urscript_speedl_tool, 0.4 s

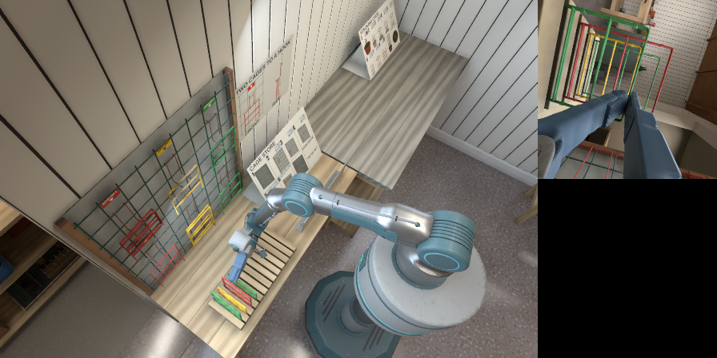R -106 1309 325, -37 9 -93, -7 -99 -8, 2. Base. Camera 1467, 2 87 50, 100 -2 0

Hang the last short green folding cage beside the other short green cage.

speedl(in_tool([0.000, 0.050, -0.004, 0.00, 0.00, 0.00]), a=5)
rq_move(255)
set_base([0.000, 0.000, 0.000])
